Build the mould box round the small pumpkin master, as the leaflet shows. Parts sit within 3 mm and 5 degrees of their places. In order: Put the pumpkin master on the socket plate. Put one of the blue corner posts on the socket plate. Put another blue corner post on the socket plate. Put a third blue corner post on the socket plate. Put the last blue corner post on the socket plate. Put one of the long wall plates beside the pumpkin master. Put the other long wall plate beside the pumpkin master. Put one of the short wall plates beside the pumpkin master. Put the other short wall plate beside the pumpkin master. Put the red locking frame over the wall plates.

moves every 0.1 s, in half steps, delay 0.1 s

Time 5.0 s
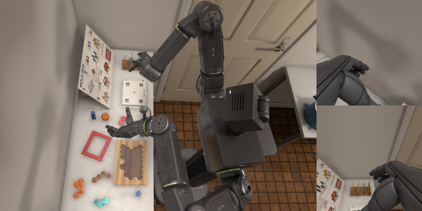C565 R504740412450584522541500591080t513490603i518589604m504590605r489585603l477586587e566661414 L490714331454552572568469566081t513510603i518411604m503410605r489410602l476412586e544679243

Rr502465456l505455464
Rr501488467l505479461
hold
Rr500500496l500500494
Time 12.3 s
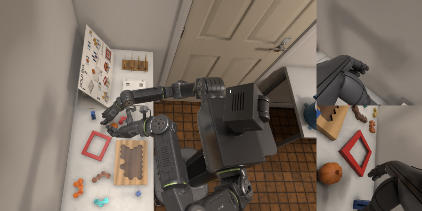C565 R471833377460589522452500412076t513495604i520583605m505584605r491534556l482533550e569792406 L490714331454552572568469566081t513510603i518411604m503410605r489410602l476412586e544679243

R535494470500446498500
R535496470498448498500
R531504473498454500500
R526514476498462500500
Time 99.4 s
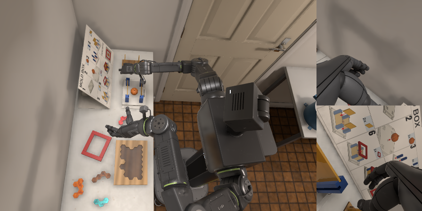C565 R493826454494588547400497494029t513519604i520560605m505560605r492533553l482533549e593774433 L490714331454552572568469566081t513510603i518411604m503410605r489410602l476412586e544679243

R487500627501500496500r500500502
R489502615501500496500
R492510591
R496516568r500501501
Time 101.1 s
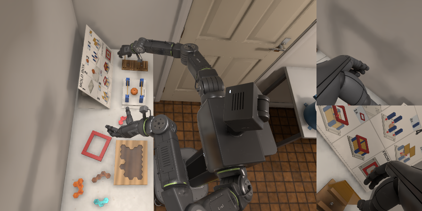C565 R490830482500596528400501499029t513519604i520560605m505560605r492534555l482532550e575759442 L490714331454552572568469566081t513510603i518411604m503410605r489410602l476412586e544679243

R504496497
hold
hold
R502516500500498502500t500503500i500497500m500497500
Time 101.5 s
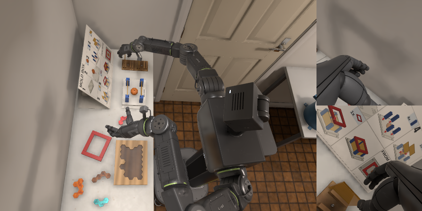C565 R489829482501597524400501499029t513519604i520560605m505560605r492534555l482532550e574759442 L490714331454552572568469566081t513510603i518411604m503410605r489410602l476412586e544679243

R502534500501498504500t500505500i500495500m500495500
R502546500t500505500i500495500m500495500
R502548500t500504500i500495500m500495500
R502540498500498502500t500504500i500495500m500495500
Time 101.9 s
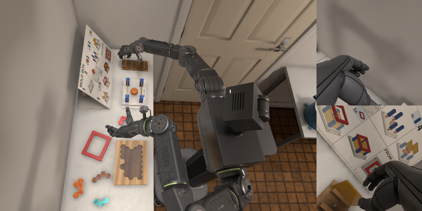C565 R489833482500597524400500498021t513523604i520556605m505556605r492534555l482532550e573762440 L490714331454552572568469566081t513510603i518411604m503410605r489410602l476412586e544679243

R502530498t500504500i500495500m500495500
R502518498500500502500t500504500i500494500m500495500
Rt500504500i500494500m500494500
Rt500504500i499494500m500494500
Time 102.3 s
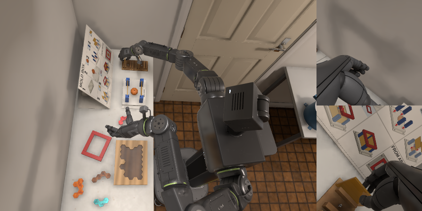C565 R489839482499597524400499498010t513527604i520550606m505550606r492534555l482532550e570766437 L490714331454552572568469566081t513510603i518411604m503410605r489410602l476412586e544679243

Rt500504500i499494500m500494500
Rt500505500
Rt500506498i499496498m500497498
Rt502518493i498492496m500493495r500500498l501501498
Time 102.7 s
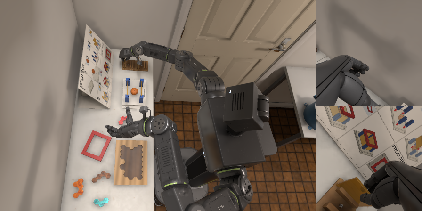C565 R489840482498597524400499498001t513530605i520544606m505544606r492534555l482532550e569766436 L490714331454552572568469566081t513510603i518411604m503410605r489410602l476412586e544679243

Rt503527486i497487493m499488492
Rt504529484i496486492m498486491r500500497
Ri495485493m498485492l500500498
Rt503529485m498486492r500500498l501499497
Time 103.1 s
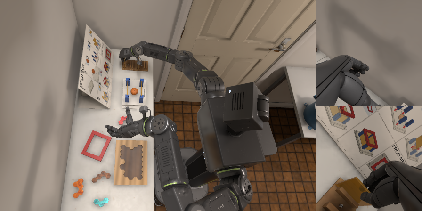C565 R489840482499597524400499498000t513532604i523543605m506543605r492534553l483533548e569766436 L490714331454552572568469566081t513510603i518411604m503410605r489410602l476412586e544679243

hold
hold
Rt504528485
hold
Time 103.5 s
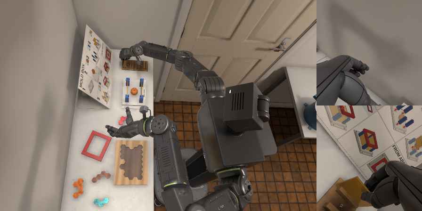C565 R489840482498597524400499498000t513533604i519544605m506543605r492534551l483532545e569766436 L490714331454552572568469566081t513510603i518411604m503410605r489410602l476412586e544679243

Ri497485493
hold
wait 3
R504490497
R504482497
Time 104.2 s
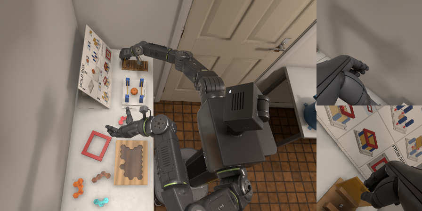C565 R489840482498597524400499498000t513533604i520543606m506543605r492534551l483532545e569766436 L490714331454552572568469566081t513510603i518411604m503410605r489410602l476412586e544679243

R504472497
R505464495500498500500
R509454486498492500500
R515448472498484500500
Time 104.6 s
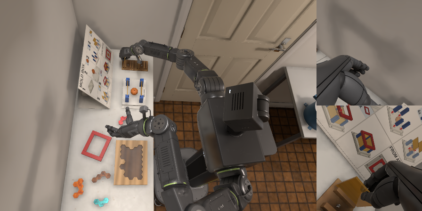C565 R489837482499597525400499498000t513533604i520543606m506543605r492534551l483532545e571764438 L490714331454552572568469566081t513510603i518411604m503410605r489410602l476412586e544679243

R523448452498470498500
R527450441496460499500
R531454432496452499500
R532458428496448499500
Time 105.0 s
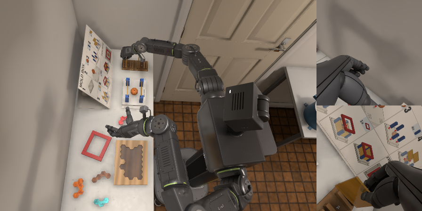C565 R492829477496597524401499486000t513533604i520543605m506543605r492534551l483532545e579759442 L490714331454552572568469566081t513510603i518411604m503410605r489410602l476412586e544679243

R534460426496448501500
R534462426494446499500e540486506
R534464428494446499500e537488503
R534464428494446499500
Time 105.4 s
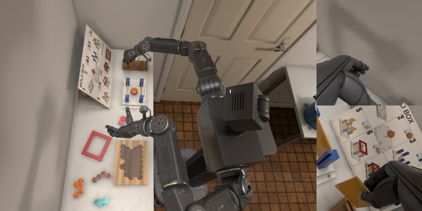C565 R496823466490598520408499460000t513533604i520543605m506543605r492534551l483532545e586756444 L490714331454552572568469566081t513510603i518411604m503410605r489410602l476412586e544679243

R533464432496450501500
R530468437496452499500
R526474448496452499500
R520478459494452499500
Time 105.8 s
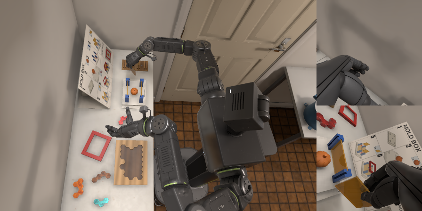C565 R501818456486598515423498437000t513533604i520543605m506543605r492534551l483532545e591754445 L490714331454552572568469566081t513510603i518411604m503410605r489410602l476412586e544679243

R514482471494450499500
R513486475494448499500
R512486477496448501500
R512486477496448501500e466490505
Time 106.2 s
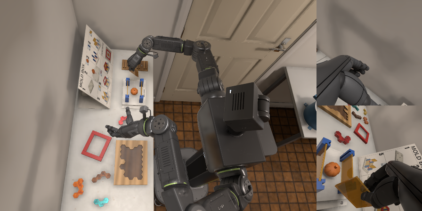C565 R503816450484598508442497419000t513533604i520543605m506543605r492534551l483532545e590755445 L490714331454552572568469566081t513510603i518411604m503410605r489410602l476412586e544679243

R514486477496448499500e463482508
R512486477496448499500e456466513
R511488475496446499500e452456514
R512494477496448499500e449454512
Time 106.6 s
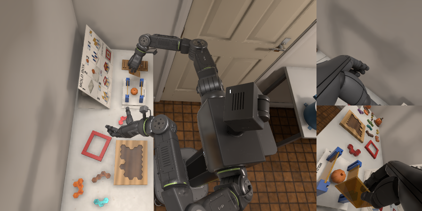C565 R505814446483598501466495406000t513533604i520543605m506543605r492534551l483532545e585752446 L490714331454552572568469566081t513510603i518411604m503410605r489410602l476412586e544679243

R511504482496456499500e452470506
R509512486496466501500e462484502
R509512492498478500500
hold
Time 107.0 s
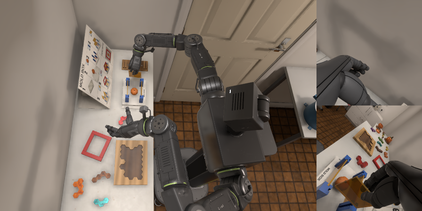C565 R506815443484599495491493401000t513533604i520543605m506543605r492534551l483532545e578747447 L490714331454552572568469566081t513510603i518411604m503410605r489410602l476412586e544679243

hold
hold
hold
hold
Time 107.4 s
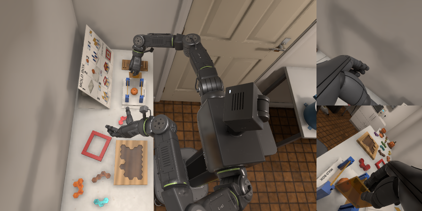C565 R506816443484598494496493400000t513533604i520543605m506543605r492534551l483532545e576747447 L490714331454552572568469566081t513510603i518411604m503410605r489410602l476412586e544679243

R502502498498496498500
R499506496495492497500e476514491
R499508496495492497500
R501510496
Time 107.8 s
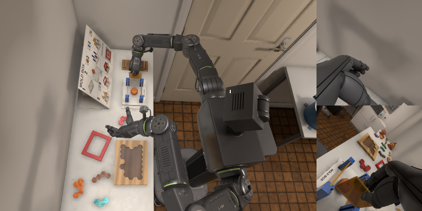C565 R506817443485599492498491400000t513533604i520543605m506543605r492534551l483532545e575748447 L490714331454552572568469566081t513510603i518411604m503410605r489410602l476412586e544679243

R504512497500496498500e485502497
R504512497e487502497
R502512498e487502497
R498510498e487506495
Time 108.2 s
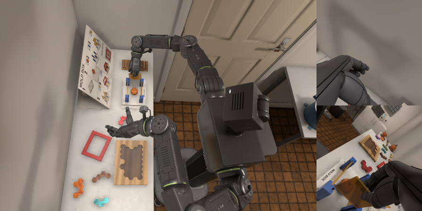C565 R506819443486599490500490400000t513533604i520543605m506543605r492534551l483532545e572749446 L490714331454552572568469566081t513510603i518411604m503410605r489410602l476412586e544679243

R498512498e487506495
R498512498500500502500e489504496
R504510497502500508500e502494502
R510510498501502514500e514484507
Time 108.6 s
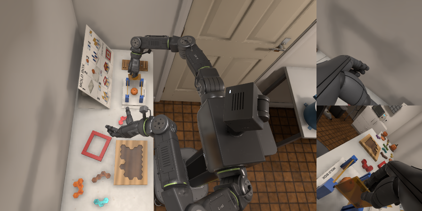C565 R505821443486599491501491400000t513533604i520543605m506543605r492534551l483532545e570749445 L490714331454552572568469566081t513510603i518411604m503410605r489410602l476412586e544679243

R512504498
R512502498
R508498498501500504500
hold
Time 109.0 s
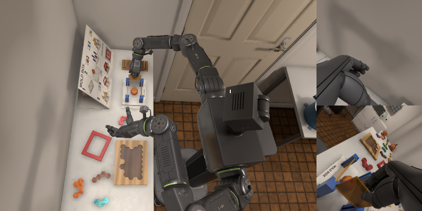C565 R506822443481598491500491400000t513533604i520543605m506543605r492534551l483532545e572747446 L490714331454552572568469566081t513510603i518411604m503410605r489410602l476412586e544679243

R502498498
hold
hold
R508506498499500506500
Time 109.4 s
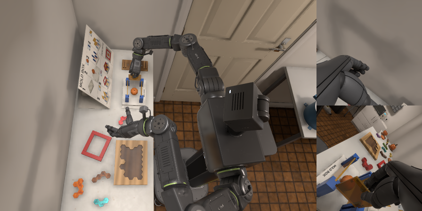C565 R506822443480598491501491400000t513533604i520543605m506543605r492534551l483532545e572746446 L490714331454552572568469566081t513510603i518411604m503410605r489410602l476412586e544679243

R512514500500500510500
R514526497
R509534496
R505540497
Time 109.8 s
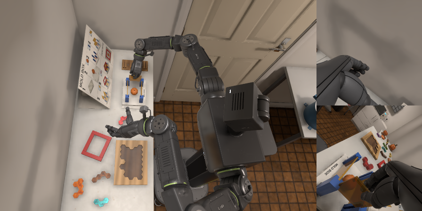C565 R507825443476597491501491400000t513533604i520543605m506543605r492534551l483532545e574747446 L490714331454552572568469566081t513510603i518411604m503410605r489410602l476412586e544679243

R502544498
R502544498
R504542497
R504536497
